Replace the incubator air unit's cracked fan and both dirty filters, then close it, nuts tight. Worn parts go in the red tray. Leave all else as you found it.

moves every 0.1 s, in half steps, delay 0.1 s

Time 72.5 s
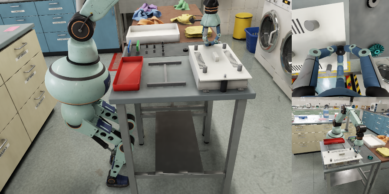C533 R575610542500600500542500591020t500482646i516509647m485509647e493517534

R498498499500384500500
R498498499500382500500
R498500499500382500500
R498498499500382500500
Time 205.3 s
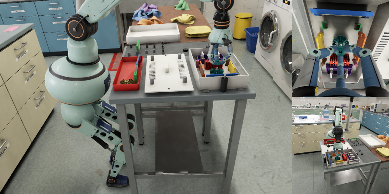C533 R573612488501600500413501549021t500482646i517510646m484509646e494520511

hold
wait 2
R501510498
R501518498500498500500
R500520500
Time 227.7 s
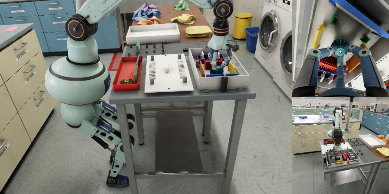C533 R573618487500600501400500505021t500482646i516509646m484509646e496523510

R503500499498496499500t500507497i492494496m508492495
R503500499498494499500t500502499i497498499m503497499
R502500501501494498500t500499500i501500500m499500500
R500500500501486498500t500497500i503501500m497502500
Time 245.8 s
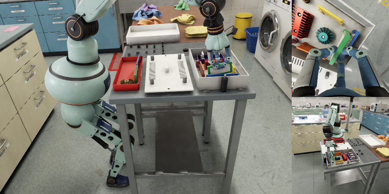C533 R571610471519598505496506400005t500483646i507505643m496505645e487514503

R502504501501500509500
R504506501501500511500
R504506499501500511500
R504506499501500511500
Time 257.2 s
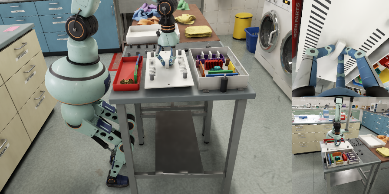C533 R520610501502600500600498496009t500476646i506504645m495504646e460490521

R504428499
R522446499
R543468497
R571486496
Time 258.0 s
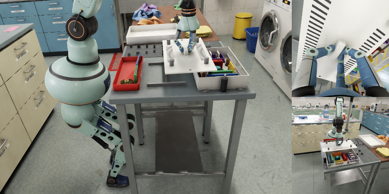C533 R548601499501600500600499496009t500476646i506504645m495505646e473498519

R614502494
R603502494
R586500495
R563498495
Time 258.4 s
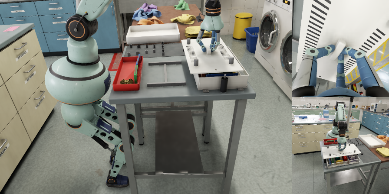C533 R571602499500600500600500496009t500476646i506504645m495505646e489513516

R537498497
R515496499
R504496501
hold
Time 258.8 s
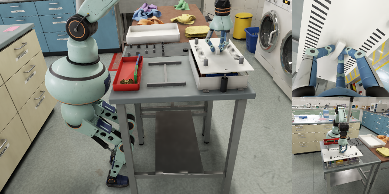C533 R576602498501600500600499496009t500477646i506505645m495505646e493517516

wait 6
R498498499
hold
hold
hold
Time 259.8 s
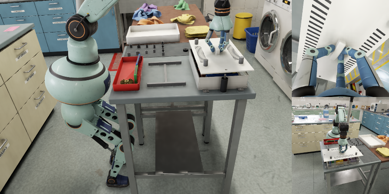C533 R576602498501600500600499496009t500477646i506505645m495505646e493517516

R500502500499500502500
R499506502
R499508502501498503500
R500510500501498503500
R500510500499500502500
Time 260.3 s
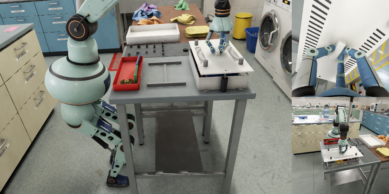C533 R576604499500600500600500497009t500477646i506505645m495505646e494519516

R500508500
R500508500
R498508499
hold
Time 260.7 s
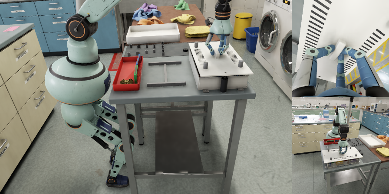C533 R576607499499600500600501497009t500477646i506505645m495505646e494520516

hold
hold
hold
hold
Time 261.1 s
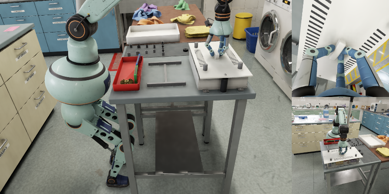C533 R576607499499600500600501497009t500477646i506505645m495505646e494520516

hold
hold
R500504500
R500510500
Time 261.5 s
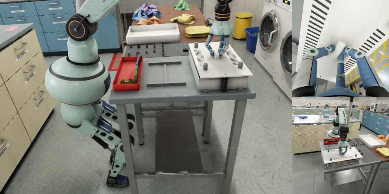C533 R576608498500600500600500497009t500477646i506505645m495505646e495520516

R500512500
R499512502
hold
R500500500
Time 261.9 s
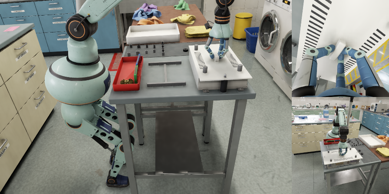C533 R576610499499600500600501497009t500476646i506504645m495504646e495521516

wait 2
R500502500t500512495i487492491m514491490
Rt500499500i499500500m501500500
R500500500t500498500i502501500m498501500
Rt500496500i503502500m497502500
Rt500490500i514507500m486507500
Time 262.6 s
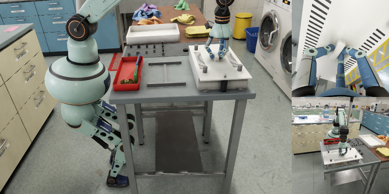C533 R576610499499600500600501497014t500473646i508506645m493506646e495521515

Rt500488500i516508501m483509500
Rt500494500i514507501m484507500
Rt500502500i508504501
Rt500508500
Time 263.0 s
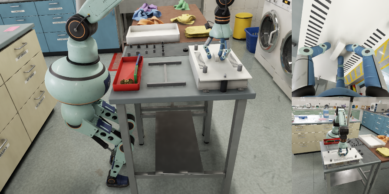C533 R576610499499600500600501497043t500465646i523514646m477514646e495521515

hold
hold
Rt500501500i501500500
hold
R500494500
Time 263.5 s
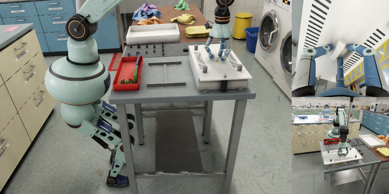C533 R576610499499600500600501497041t500471646i525514646m475514646e495521515

R500482500
R499468502500498500500
R496454505500496500500
R491452522500484500500
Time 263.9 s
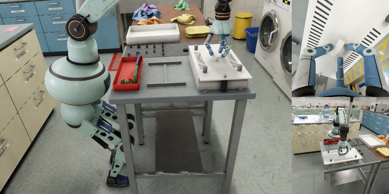C533 R575604499499600500600501498041t500471646i525514646m475514646e494518516

R482464549500464500500
R473480575502446501500
R463494597502432501500
R460502607500424500500
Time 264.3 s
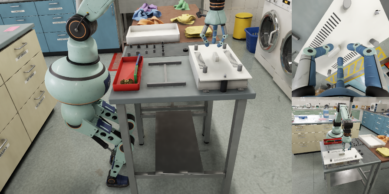C533 R569599514500600500593500536041t500471646i525514646m475514646e487510523

R460504607500422500500
R460504607502422501500
R458506608502422501500
R458506608502422501500
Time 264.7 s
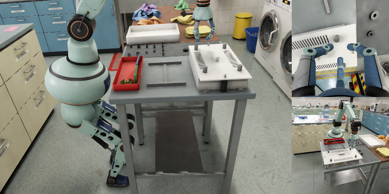C533 R560600538501600500557500582041t500471646i525514646m475514646e480503532

R460506607501422503500
R462514601502426501500
R466528590502434501500
R475544570500450500500
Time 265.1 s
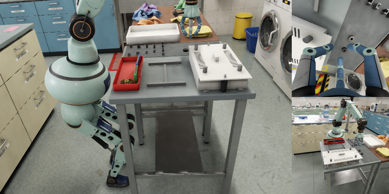C533 R551603560500600500503500600041t500471646i525514646m475514646e477501540

R484562543500468500500
R490562524502482501500
R497544509
R499524502
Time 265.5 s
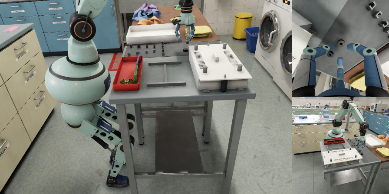C533 R549615567500600500487500599041t500471646i525514646m475514646e480505543

R501510498500500500500
hold
R500500500
hold
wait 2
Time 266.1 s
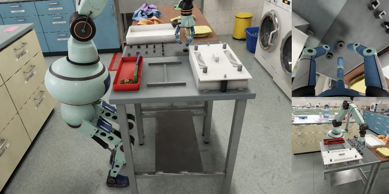C533 R549617567500600500487500599041t500471646i525514646m475514646e481505543

hold
R499512502
R499524504
R499532502
R499534502t500504500i496498500m503498500
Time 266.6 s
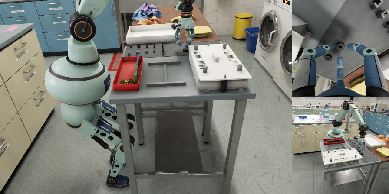C533 R548622567500600500487500599041t500471646i525514646m475514646e482507544

R500532500
R500526500t500505500i496498500
R500514500t500505500i496498500m503498500
Rt500504500i496498500m503498500
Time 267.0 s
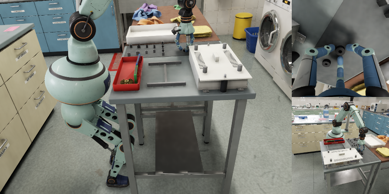C533 R549626568500600500487500599032t500477646i521512646m478512646e485509545

Rt500504500i496498500m503498500
Rt500504500i496498500m503498500
Rt500504500i496498500m503498500
Rt500505500i496497500m503498500
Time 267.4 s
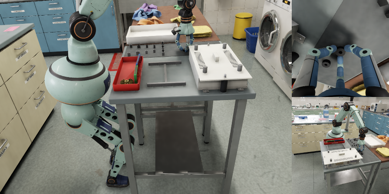C533 R548626568500600500487500599024t500481647i517510647m481510646e485509545

Rt500501500i499499500m501500500
Rt500504498i494496497m505497498
Rt500507496i490494494m510494495
Rt500509495i488493493m512493494
hold
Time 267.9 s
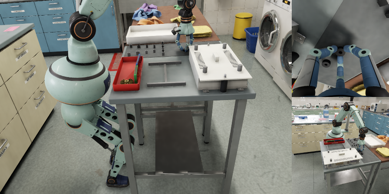C533 R548626568500600500487500599021t500483646i515509646m482510646e485509545

Rm512494494
R500498500
R500488500
R500472500
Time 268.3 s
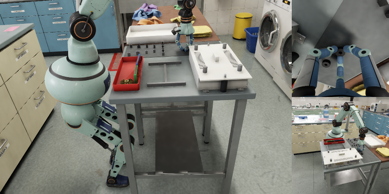C533 R548626568500600500487500599020t500483646i515509646m482510646e484509545

R501448496
R503426492
R504418480500496500500
R508420465500492500500
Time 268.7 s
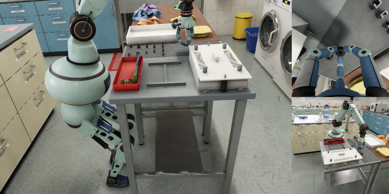C533 R549613566500600500487500599020t500483646i515508646m482510646e479503542

R511436441499488502500
R516456421499486502500
R519478403500482500500
R519492391500480500500
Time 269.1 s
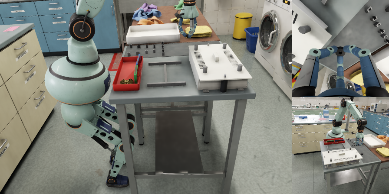C533 R552601549500600500475500597020t500483646i515508646m482510646e476500535

R521498387500480500500
R523498387500478500500
R522498389500478500500t500508497i489495495
R522498389498478499500
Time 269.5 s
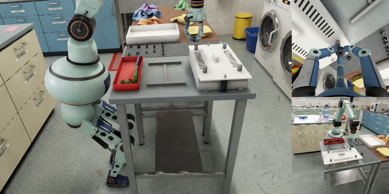C533 R557600527500600501461499592020t500483646i515508646m482510646e479502527

R521498385498478499500
R521496385500480500500
R521498387500480500500
R522498389498478499500
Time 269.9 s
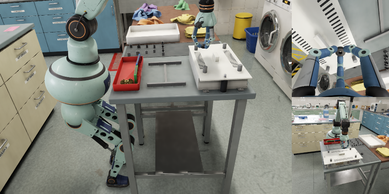C533 R562599501500600501447499585020t500483646i515509646m482510646e484507517

R523498387498478499500
R522498389499480497500
R522498389499480497500
R521500387498478499500
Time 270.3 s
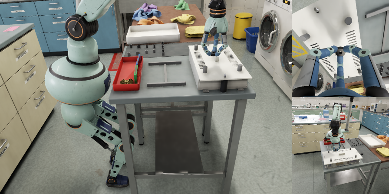C533 R567599477500600501434500575020t500483646i515509646m482510646e490517505

R519508399500480500500
R516516421500486500500
R511520449498490499500
R505522478
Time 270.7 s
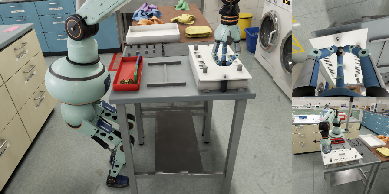C533 R571601456500600501424499565020t500483646i515509646m482510646e495530495

R502514494
hold
hold
hold
hold
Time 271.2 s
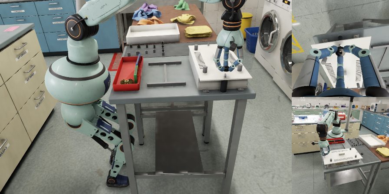C533 R572603455500600500424500565020t500483646i515509646m482510646e495531494

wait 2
R500508500
R500516500
R500520500
R500518500500508500500
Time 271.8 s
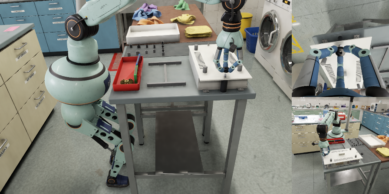C533 R572606455500600500424500565020t500483646i515509646m482510646e495531494

R500514500500550500500
R500510500500594500500
R500508500500614500500i489496495m511493494
R499510502500616500500
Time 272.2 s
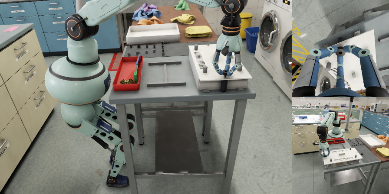C533 R572608455500600500463500593020t500483646i515509646m483510646e496531494

R501510503500616500500
R502506501500620500500
R502504501500616500500
R502502501500618500500
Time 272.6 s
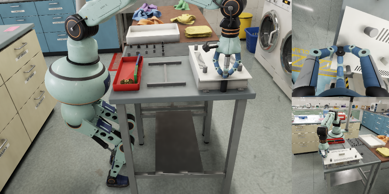C533 R572610455501600500558500581020t500483646i516509646m483510645e495531494

R503502499500618500500
R503502499500618500500
R503502499500618500500
R503502499500620500500
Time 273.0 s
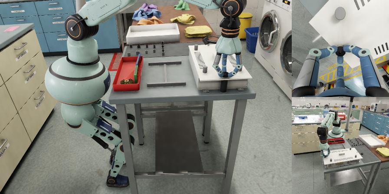C533 R572610455500600500599500516020t500483646i516508646m483510645e496531494

R503502499500616500500
R501502498500620500500
R501502496500616500500
R501502496500618500500
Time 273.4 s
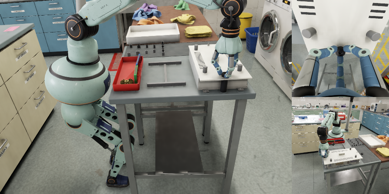C533 R572610455500600500566500425020t500483646i515508646m483509645e496532494

R499502497500616500500
R499502497500620500500
R499502497500616500500
R499502497500616500500
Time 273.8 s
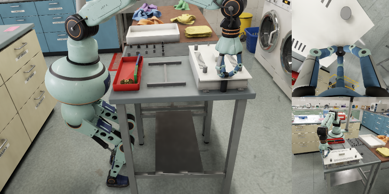C533 R572610455501600500484500401020t500483646i516508646m483510645e496532494

R498502499499618502500
R498502499501618503500
R498502499500620500500
R498502499500618500500
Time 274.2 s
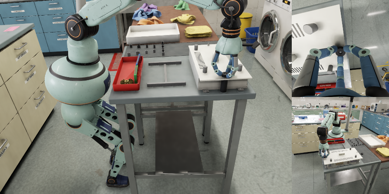C533 R572610455501600501419501442020t500483646i515508646m483510645e496532494

R497502501499618502500i487497494m510492495
R497502501501612503500
R499502502500568500500
R499502502500524500500
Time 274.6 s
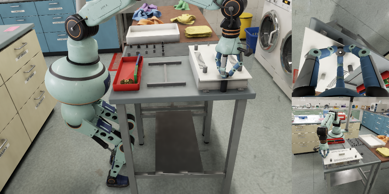C533 R572610455501600500403501523020t500483646i515509646m482509645e496532494

hold
hold
R499502502500496500500t500507497i491498496m508495496
R499502502500494500500t500502499i497499499m503498499
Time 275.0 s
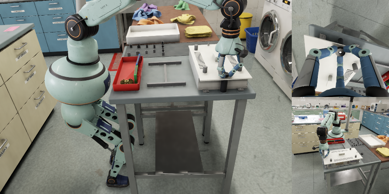C533 R572610455501600500403501525020t500483646i515509646m482509645e496532494

R499500502502494501500t500499500i501500500m499501500
R499500502502486501500t500497500i503501500m497502500
R499500502500446500500t500495500i504503500m496503500
R499500502500406500500t500493500i506503500m495503500
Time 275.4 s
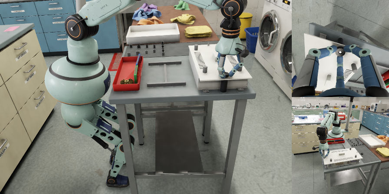C533 R572610455501600501400501504027t500479646i518510646m480511646e496532494

R499500502500388500500i504503500m498502501
R500500500500386500500t500497500
R500500500500382500500
R500500500501382498500t500501500
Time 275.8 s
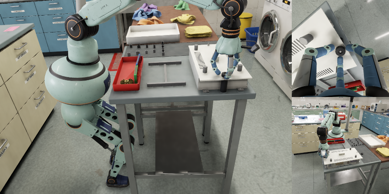C533 R572610455500600500433500426035t500474646i521513646m477513647e496532494

R500500500501384498500
R500500500500384500500
R500500500500384500500
R500500500501382498500
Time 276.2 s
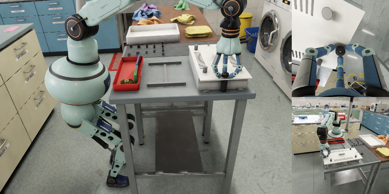C533 R572610455500600500503500400035t500475646i522513646m478513647e496532494

R501500498501384498500
R500500500500384500500
R500500500500382500500
R500500500500384500500
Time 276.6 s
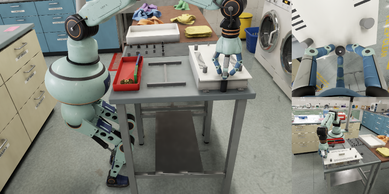C533 R572610455501600500580500440035t500475646i522513646m478513647e496532494

R500500500500384500500
R500500500500382500500
R500500500500382500500
R500500500500382500500
